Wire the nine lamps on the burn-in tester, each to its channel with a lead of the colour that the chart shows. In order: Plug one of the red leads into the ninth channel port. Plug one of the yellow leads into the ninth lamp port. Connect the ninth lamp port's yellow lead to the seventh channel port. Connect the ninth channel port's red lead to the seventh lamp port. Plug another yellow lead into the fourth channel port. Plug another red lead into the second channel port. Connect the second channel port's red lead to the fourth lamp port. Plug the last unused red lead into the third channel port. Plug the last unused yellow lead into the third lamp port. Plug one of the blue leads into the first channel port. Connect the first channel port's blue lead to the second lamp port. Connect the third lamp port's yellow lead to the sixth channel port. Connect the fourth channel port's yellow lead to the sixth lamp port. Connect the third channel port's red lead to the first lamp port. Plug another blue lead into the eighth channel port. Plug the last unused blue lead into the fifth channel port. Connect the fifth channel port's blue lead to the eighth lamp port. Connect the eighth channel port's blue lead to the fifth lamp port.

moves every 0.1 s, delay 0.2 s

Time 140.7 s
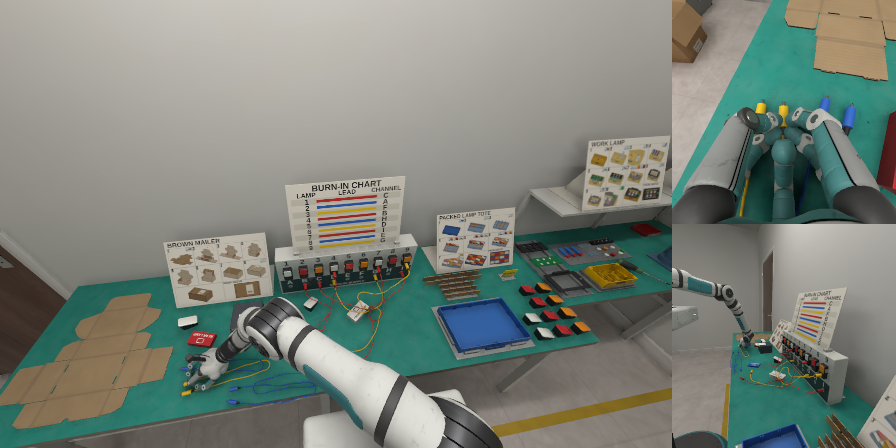C540 R375749332427562470524564573014t500484647i516495647m505505644r512483593l490496644e469627316

hold
hold
Rm491490491l512505493
Rm490489490l514505490
Rm490490490
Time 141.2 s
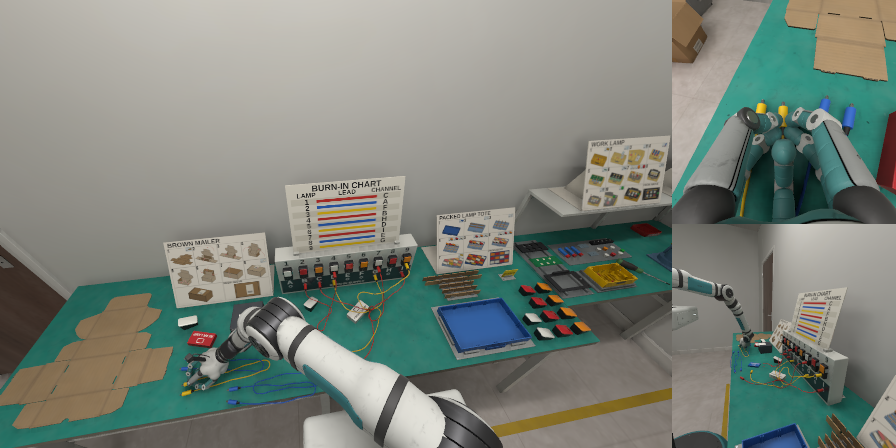C540 R375749332427562470524564573014t500484647i516495647m506504643r512483593l491496644e469627316

Rl512506491
hold
hold
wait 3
R504488500
R508476502
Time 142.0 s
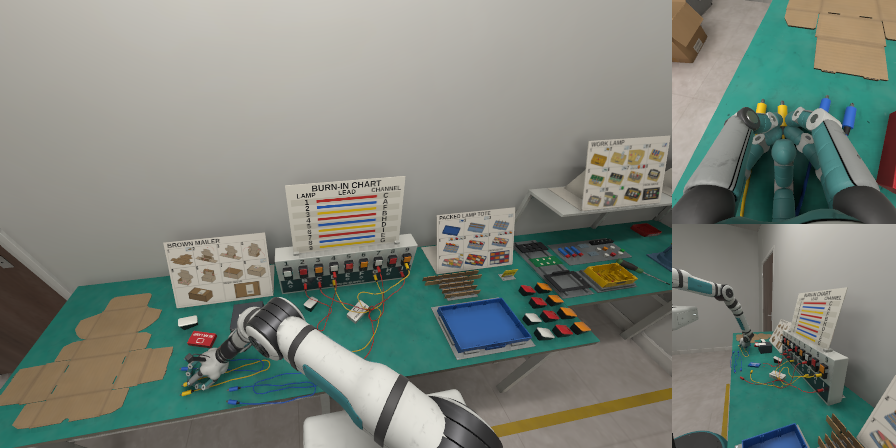C540 R375749332427562470524564573014t500484647i516494647m506504643r512483593l492495643e470627316

R517468506500501499500
R527468507499502496500
R533472509498507488500
R538479511497512481500
R543481512497517477500
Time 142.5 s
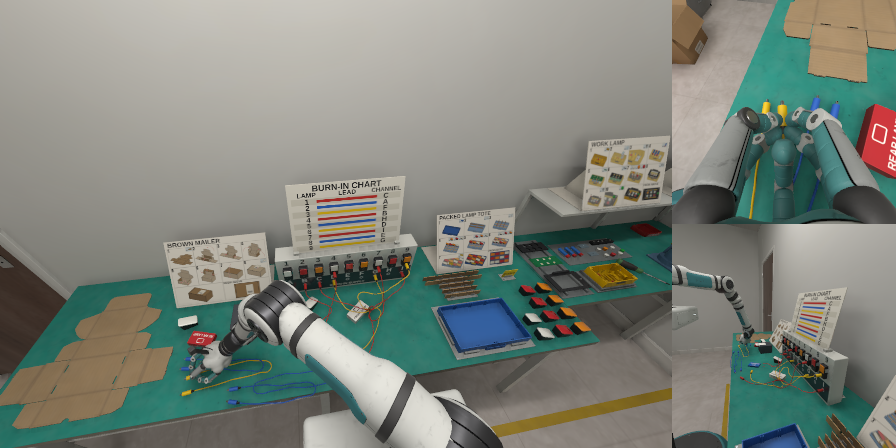C540 R386735335431567473533562571014t500484647i516494647m506504643r512483593l492495643e473607318

R547482513499520476500
R547482513501522479500
R546483512503522481500
R543484510505521485500
R539485510507520489500
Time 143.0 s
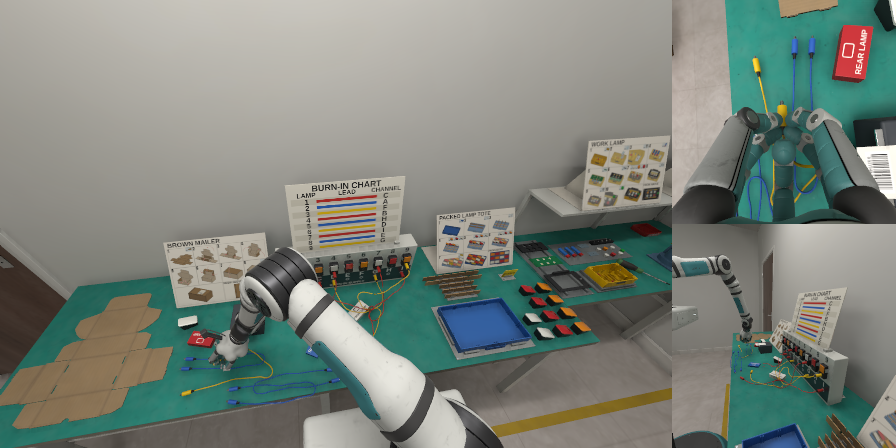C540 R408727342452587491573545552014t500484647i516494647m506504643r512483593l492495643e479583315

R538487509507520491500
R534489507507518493500
R530491506508516496500
R529492506508515497500
R531493508508515497500
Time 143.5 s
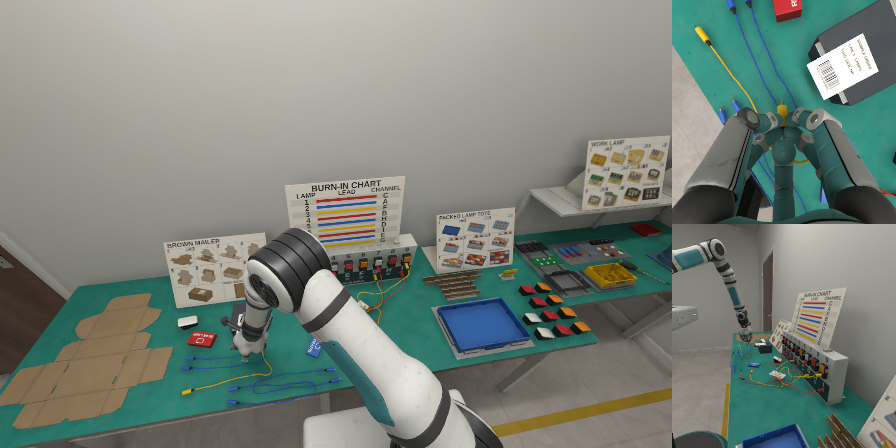C540 R428720349470594518594526523014t500484647i516494647m506504643r512483593l492495643e485570310

R532494511508516497500
R531494513509516498500
R531495517510517499500
R532496527512520502500
R534498535513523506500
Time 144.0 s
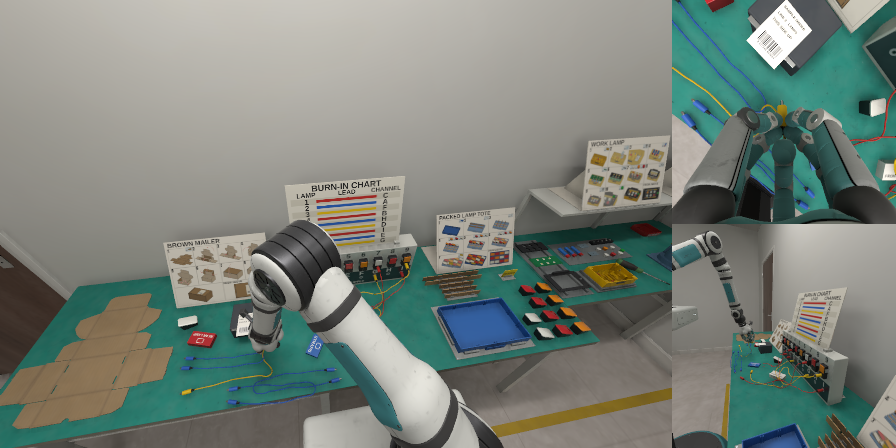C540 R443717356480591537598521501014t500484647i516494647m506504643r512483593l492495643e488566308

R534499540514523510500
R535499542515523513500
R535499542514522516500
R534499540513520517500
R530500535511516516500
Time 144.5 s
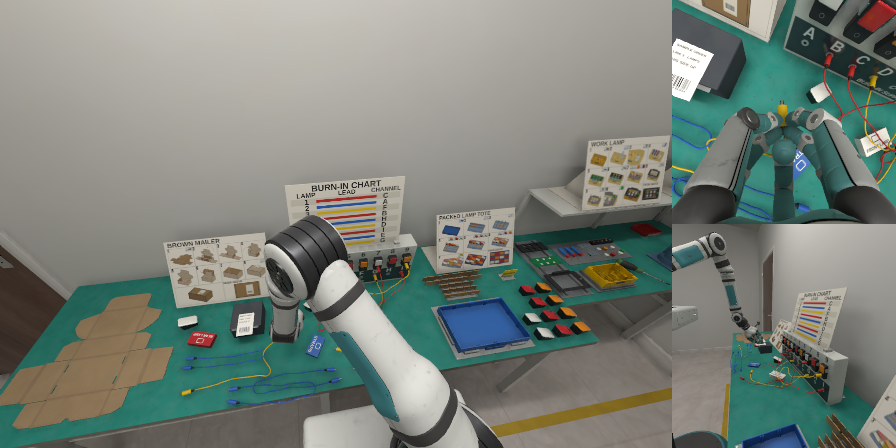C540 R461715377488576563586540469014t500484647i516494647m506504643r512483593l492495643e491571317

R527500532509512513500
R526499535505507508500
R526499537
R521499532
R514499523
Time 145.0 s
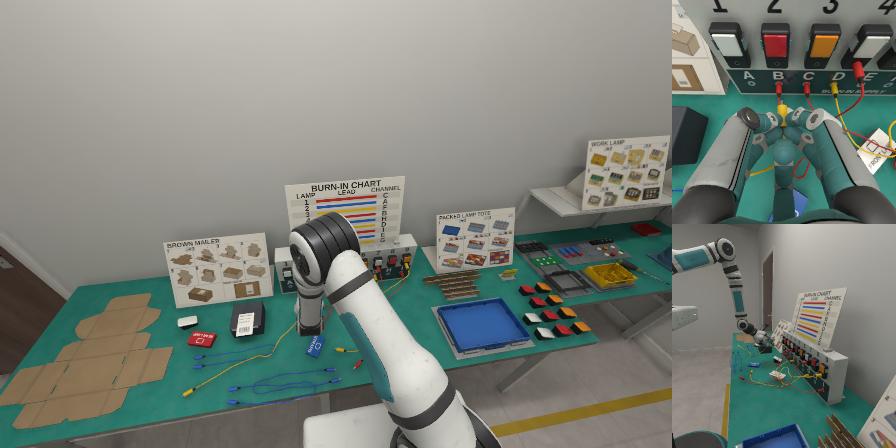C540 R477715399488564576566563458014t500484647i516494647m506504643r512483593l492496643e500577329

R507498511
hold
hold
R501499499
hold
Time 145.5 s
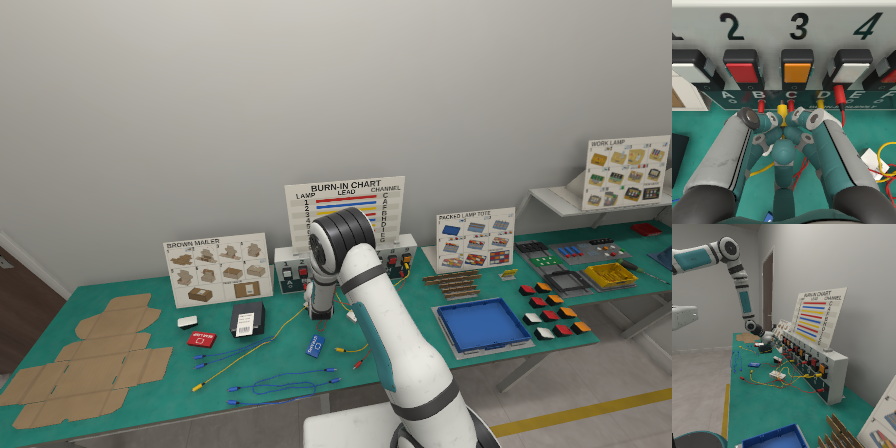C540 R480715405488563576566563459014t500484647i516494647m506504643r512483593l492496643e503578332

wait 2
R505500505498502500500
R510501511496505499500
R509500514497505499500
R505500513498502500500
R502499511499501500500
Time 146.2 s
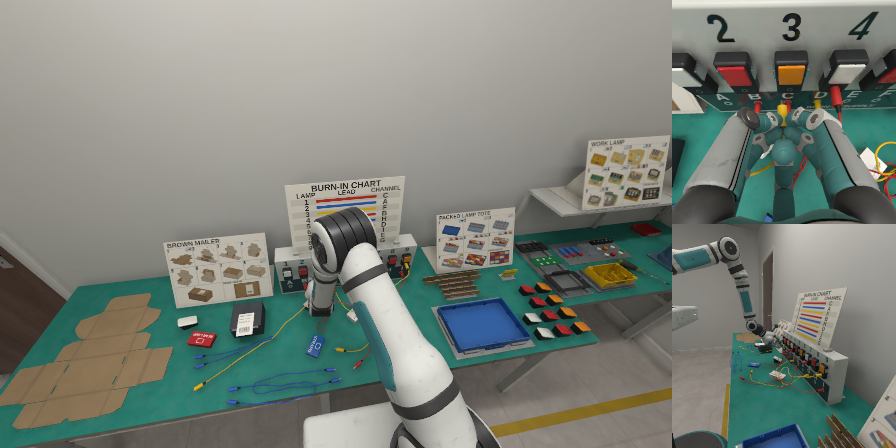C540 R483716409492566574565560454014t500484647i516494647m506504643r512483593l492496643e504578333

R501499508
R500499506
R500498508
R500497510
R499496511
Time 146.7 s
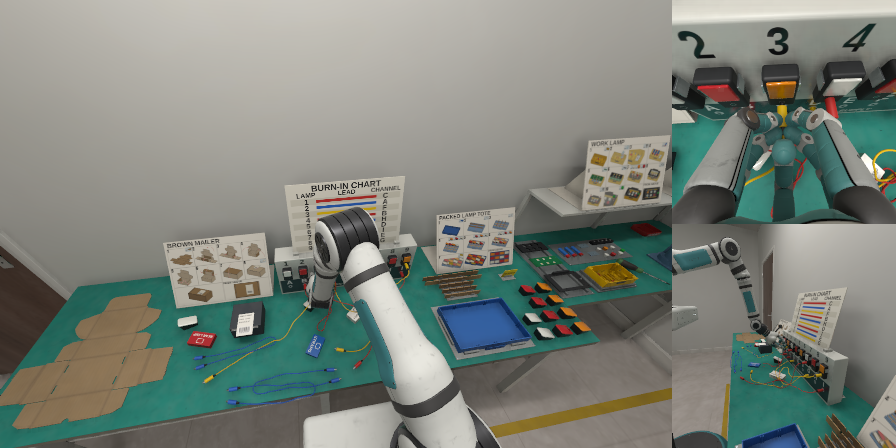C540 R483716414493567573564559452014t500484647i516495647m505505643r512483593l491497644e505579334

R499496511
R499495511
R499495510
hold
R500498505l515501491
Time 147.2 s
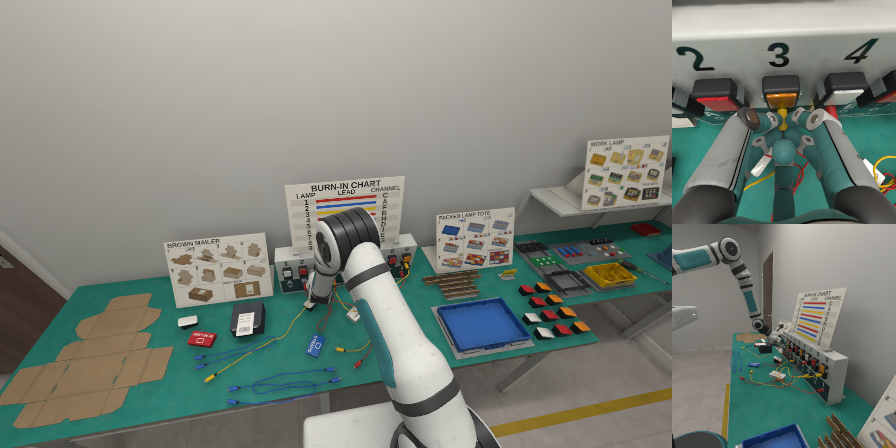C540 R483715416493568573564559451015t500484647i516495647m504508644r512483593l489500643e506579335

R500500502
R501501498
R502501495
hold
R501499497
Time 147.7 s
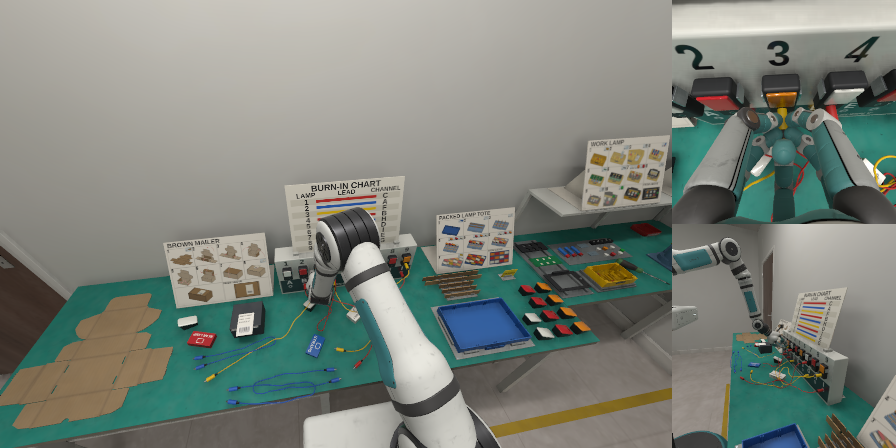C540 R483716415493567574564560452014t500484647i516495647m505505643r512483593l491496643e505580334

hold
hold
Rm502504500l496499499
Rt500502499m504506500l493498500
hold
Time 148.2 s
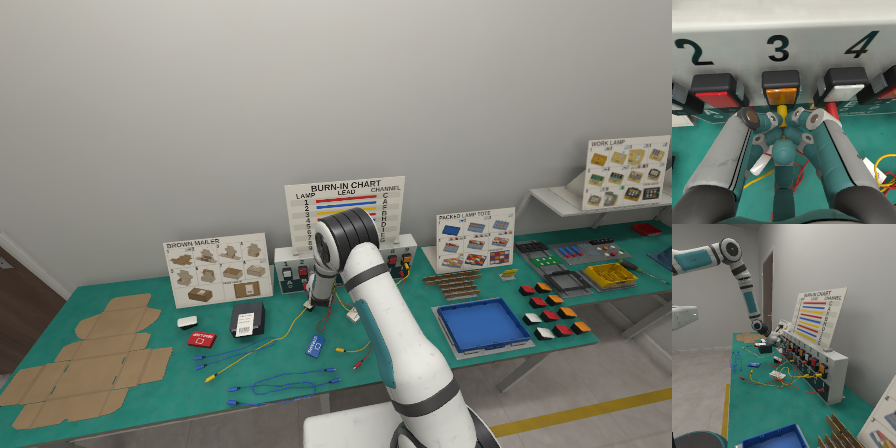C540 R483716414493567574564560452015t500484647i516495647m507505642r512483593l490495642e505580334

Rt500501500m504506500l493498500
Rt500499501m504505502
Rm502503502l498499500
Rm501501501
Rl501500500
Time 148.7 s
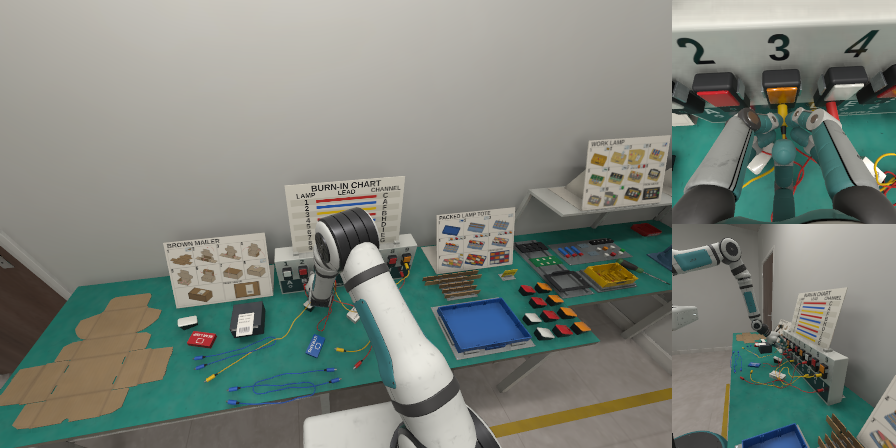C540 R483716414493567574564560452020t500484647i516495647m512513644r512483593l483493642e505579334

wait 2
R500490489
R498483477500499500500
R490486468498498498500m499500501l500501502
R481495465496495495500m499500502l502502502
R476500463492490490500m498500502
R474501462489486486500l501501502
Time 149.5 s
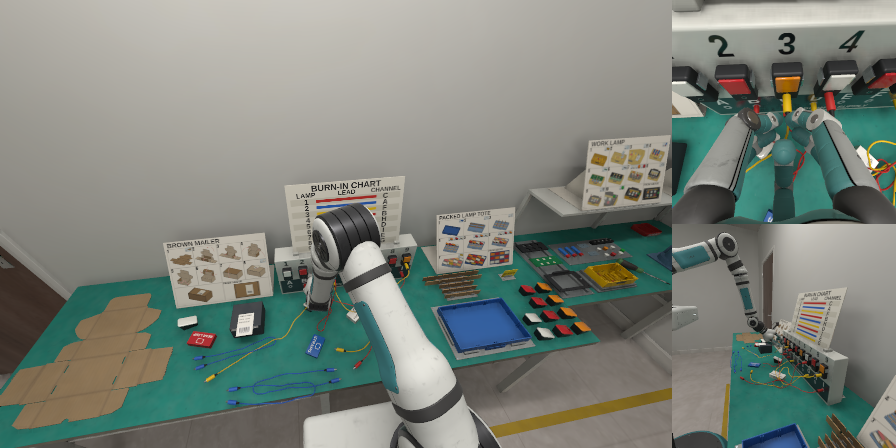C540 R479712404493569572566557452020t500484647i516495647m511513645r512483593l483493643e502572328

R474500459486482486500
R474500457485480488500l500500502
R476499459485479492500
R478500461485479495500
R480500464486479498500
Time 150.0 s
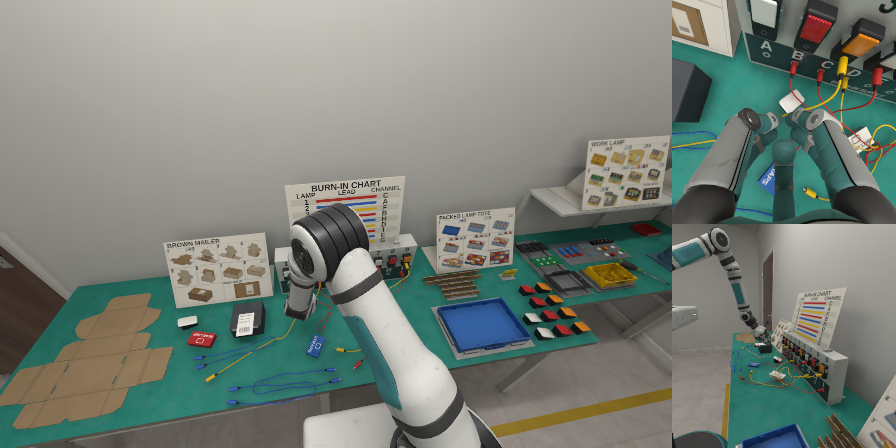C540 R464713380490586550591529470019t500484647i516495647m510513646r512483593l484495647e497565318

R482500468488480501500
R484499471488481502500
R484500472489481502500
R481500477491481504500
R478499481492482506500
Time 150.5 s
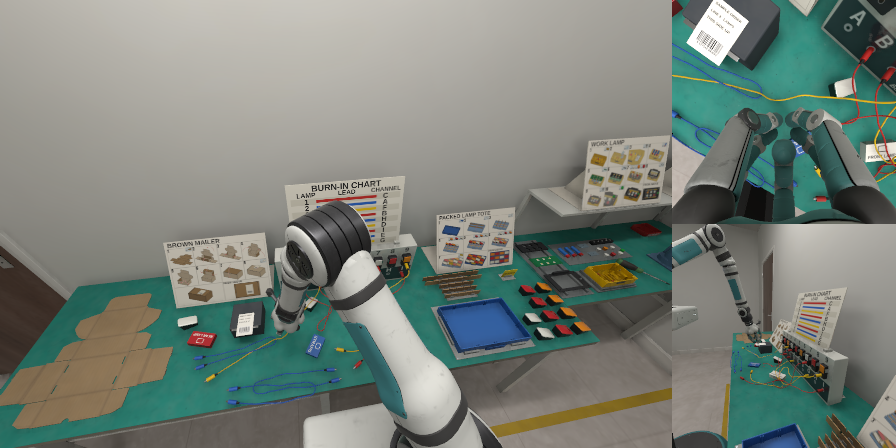C540 R453713362477594524597524499019t500484647i516495647m510513646r512483593l485495647e497562314

R476499484492482507500
R469499486494480510500
R459499489496479514500
R452498491499478517500
R450498491501478520500
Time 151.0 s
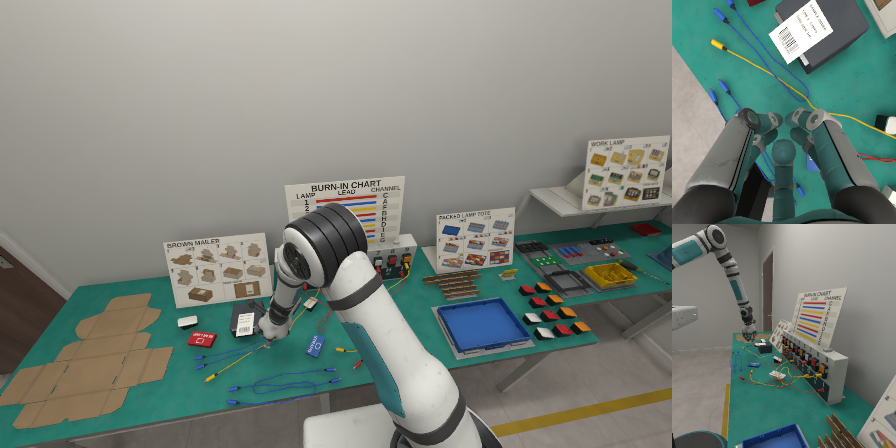C540 R436713353458591501587540530019t500484647i516495647m510513646r512483593l485495647e495566317

R449499491504479523500
R450501491507481524500
R457506492508485522500
R466512493508489519500
R472522495506493513500
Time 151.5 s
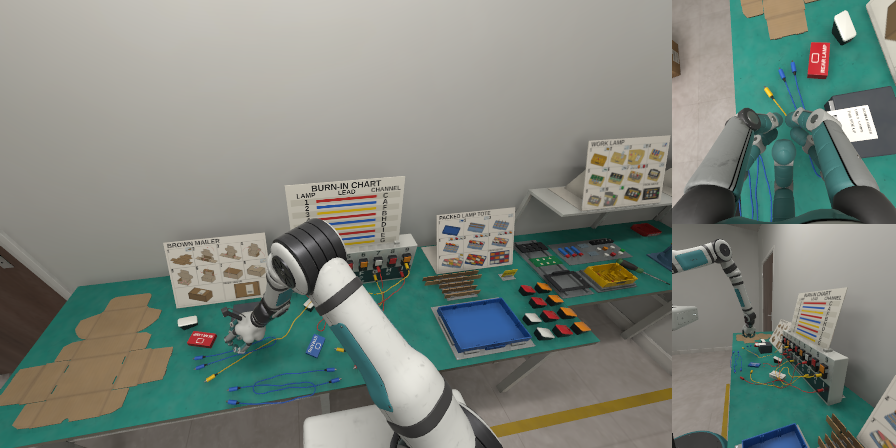C540 R410713348431572488553561558019t500484647i516495647m510513646r512483593l485495647e487580321

R474532495503497506500
R478534495
R485529496
R493518498
R499507499
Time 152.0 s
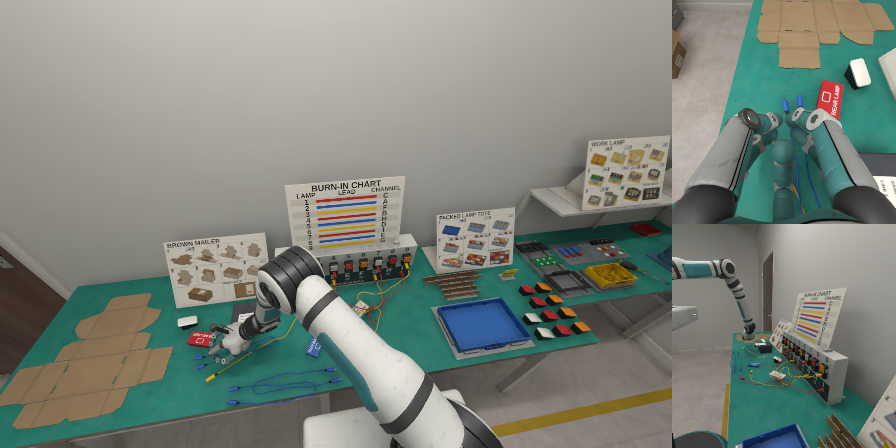C540 R395727345423562485538564567019t500484647i516495647m510513646r512483593l485495647e478599323

hold
hold
hold
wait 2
R492505499500501499500
R483513499501502497500
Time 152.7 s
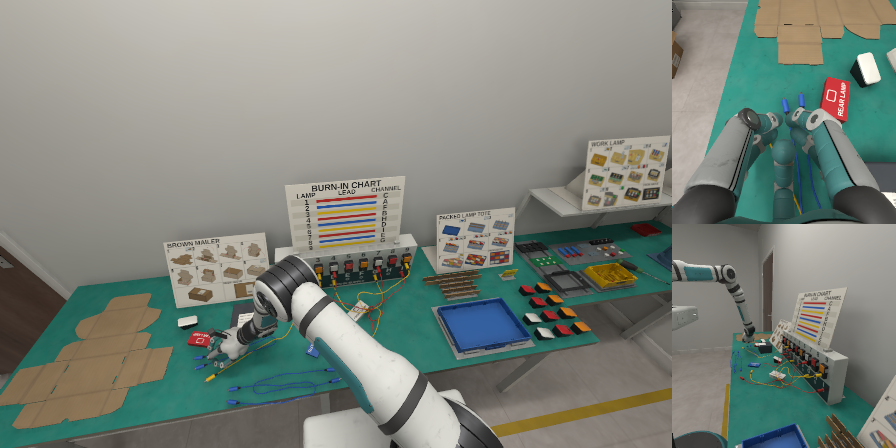C540 R394730345423562486539564567019t500484647i516495647m510513646r512483593l485495647e478601323

R476519498501502496500
R475522498501502496500
R480525497501502497500
R486526498
R493522499
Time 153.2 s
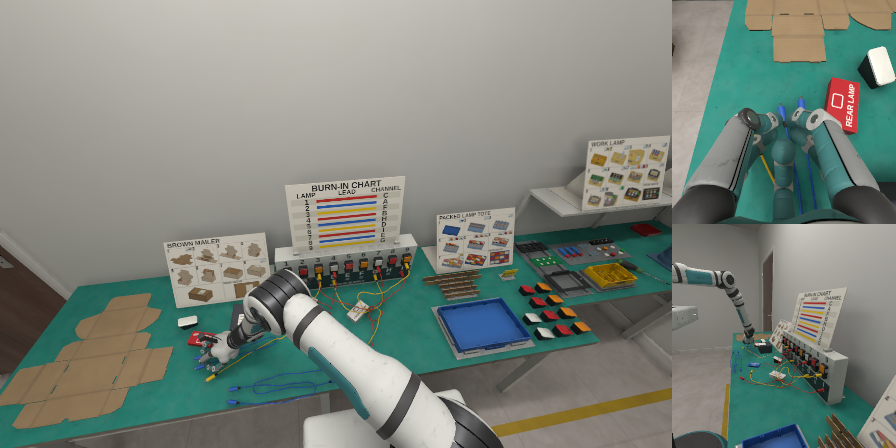C540 R382741345426567489545560566019t500484647i516495647m510513646r512483593l485495647e472613319

R498515499
R500506499
R501502499m500501501l498501500
Rm499504502l496503501
Rm498506503l494505502
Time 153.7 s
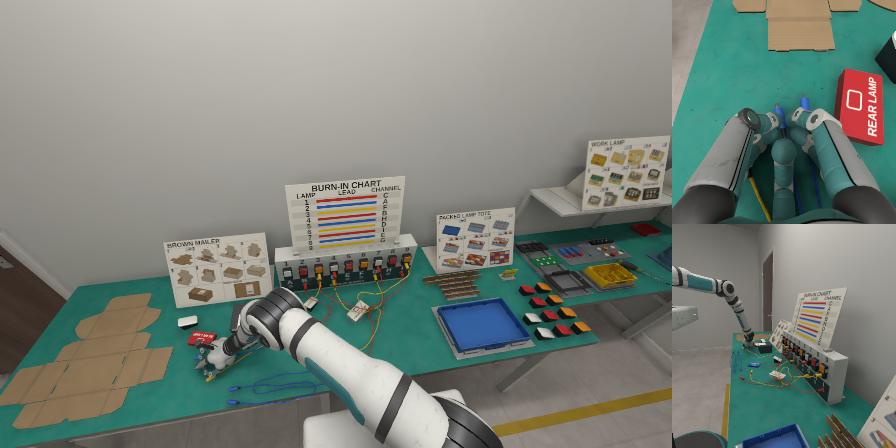C540 R380748345426567489545560566019t500484647i516495647m510511646r512483593l487493646e470621318

Rm497508503l493507502
Rm491497499l505509499
Rm489490492l512508492
hold
Rm494497495l504505496
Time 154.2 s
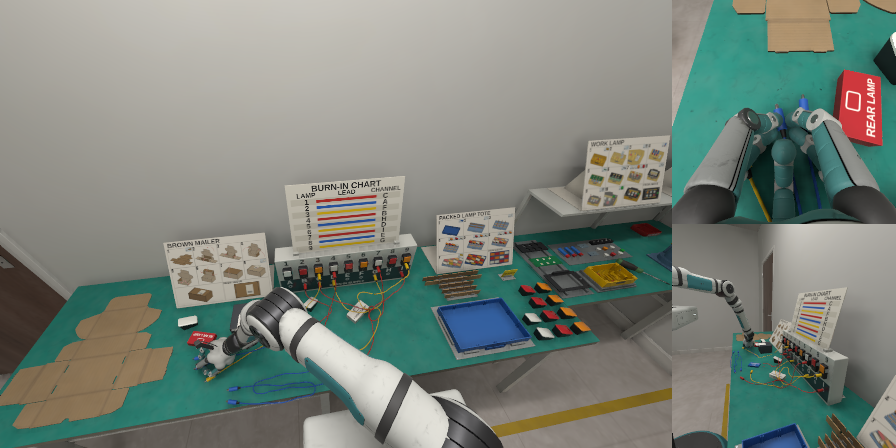C540 R379749345426567490545560566015t500484647i516495647m505508645r512483593l490497645e470621318

Rm494499497l502506498
Rl501506499
Rl501505499
hold
hold
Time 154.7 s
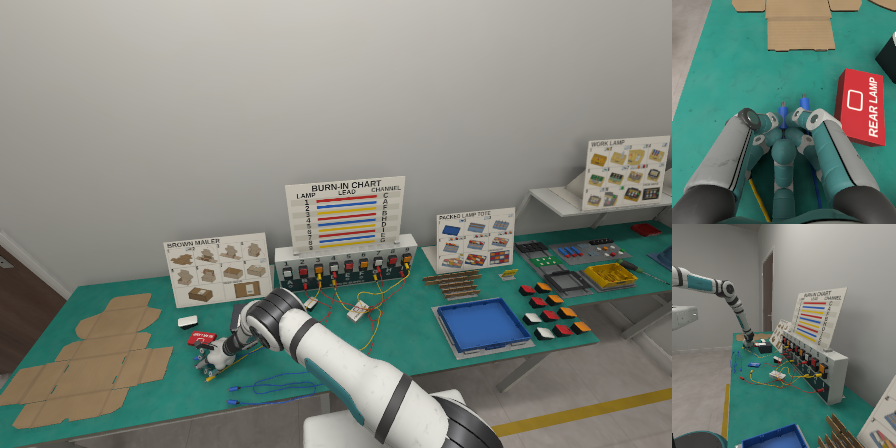C540 R380749345426567490545560566015t500484647i516495647m505507644r512483593l490497644e471621318

hold
Rm492488490l514504490
hold
hold
Rt500500499m491491492l511506492
Rt500502498l511507492
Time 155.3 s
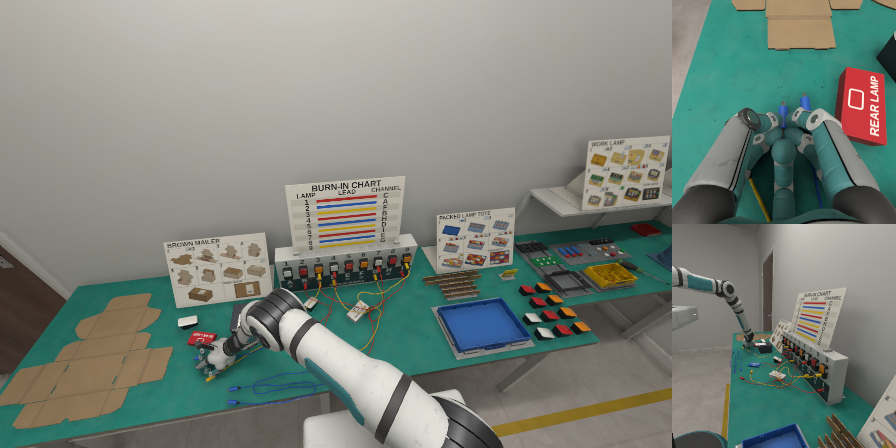C540 R380749344426567490545560566014t500483647i516495647m506505643r512483593l492495643e471621318

Rt500503497
hold
hold
hold
R504487499
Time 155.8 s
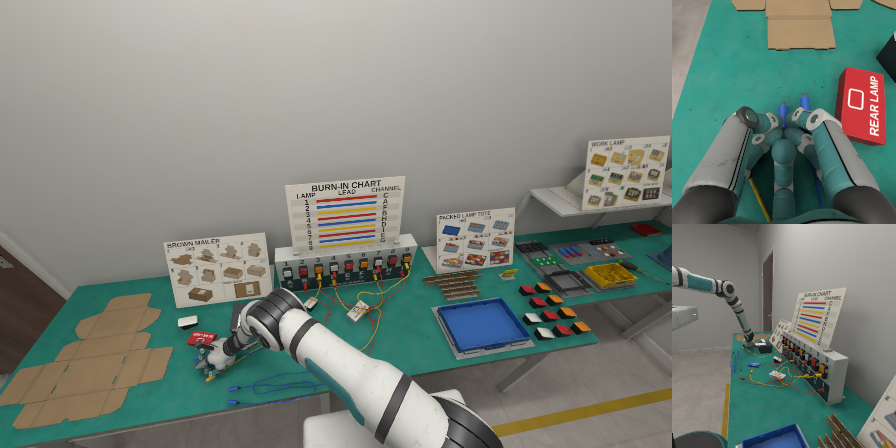C540 R380749344426567490545560566013t500485645i516495647m506505643r512483593l492496643e471621318

R507475499
R514466498499501499500
R521464496498502496500
R527464494495505490500
R532468492493510485500
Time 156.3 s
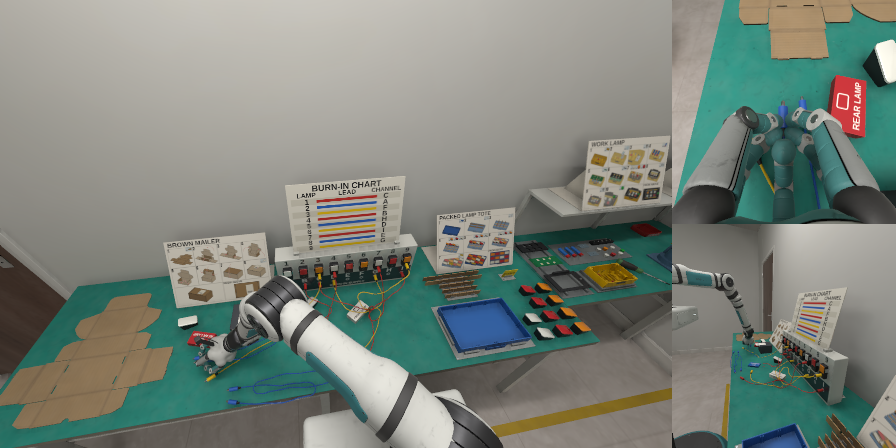C540 R385737344428568490548560564013t500485645i516495647m506505643r512483593l492496643e473606318

R539470493494514482500
R545473496495517481500
R549480504497520482500
R551489512500523483500
R552495516503527485500
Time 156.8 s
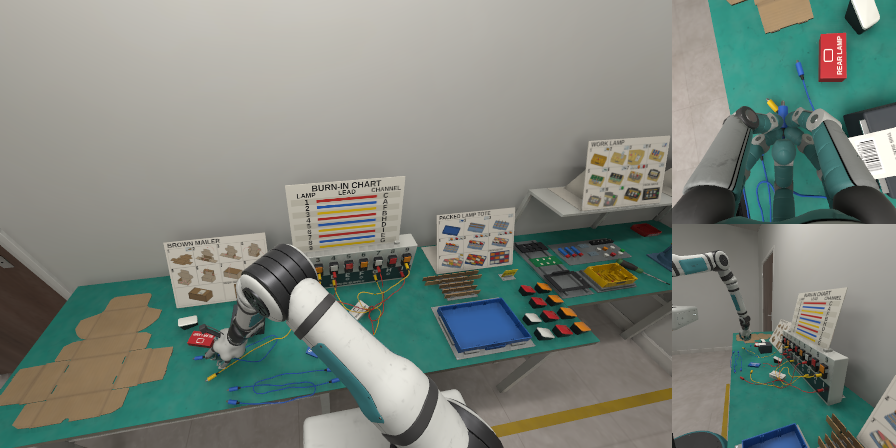C540 R407723343449586499578546541013t500485645i516495647m506505643r512483593l492496643e479580313

R551497517506529487500
R548498515508528489500
R544499514509526491500
R542501518510525494500
R540502527512526497500
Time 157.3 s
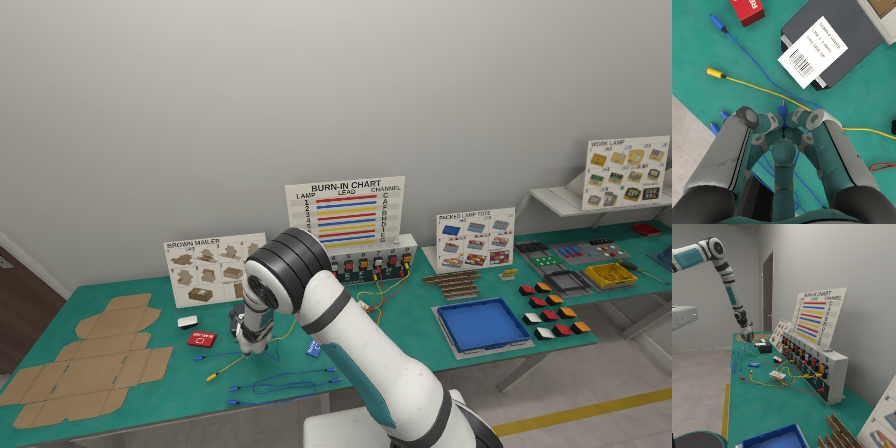C540 R435721354478593529597524496013t500485645i516495647m506505643r512483593l492496643e484571309

R534503537514526501500
R524504545515524506500
R515506550516522510500
R512506552516521513500
R510507548515518514500
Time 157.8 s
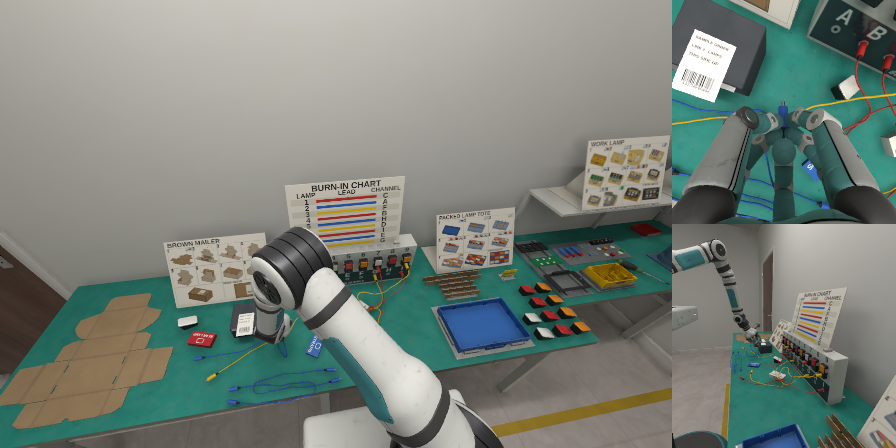C540 R448723374489583555587535464013t500485645i516495647m506505643r512483593l492496643e484576315

R508509541513514514500
R506514537510510512500
R504520538505505507500
R502523536
R501520528
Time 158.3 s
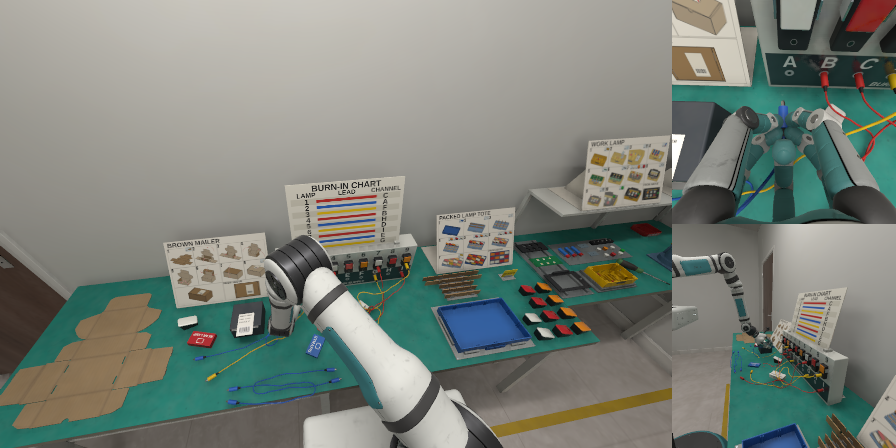C540 R451729398488569572567559455013t500485645i516495647m506505643r512483593l492496643e484591326

R500514516501500500500
R501506506
hold
hold
hold
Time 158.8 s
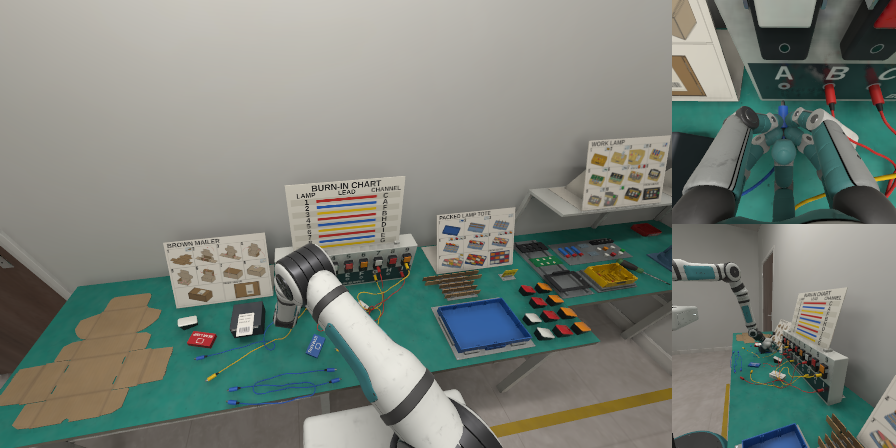C540 R451736406488568572567559455013t500485645i516495647m506505643r512483593l492496643e485600330

hold
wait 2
R499500505500503500500
R498502511500505501500
R498502512500504501500
R499500512500502500500
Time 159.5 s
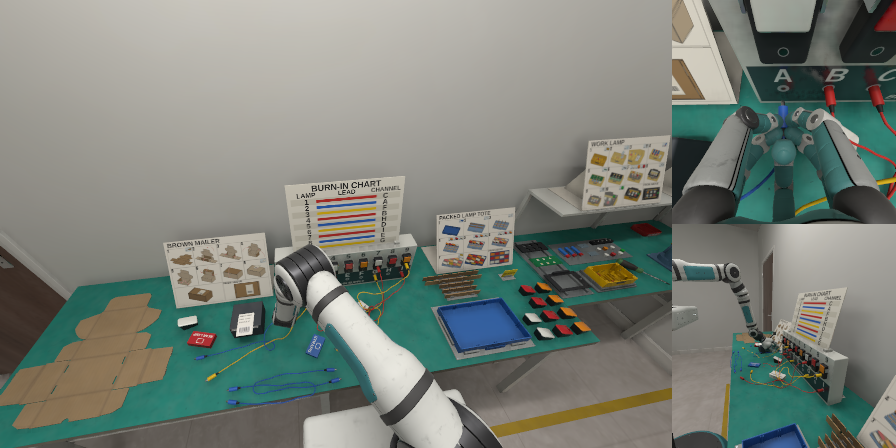C540 R450737409491568573565560452013t500485645i516495647m506505643r512483593l492496643e485602330

R500499509
R500499507
R500497507
R499495508
R499494510
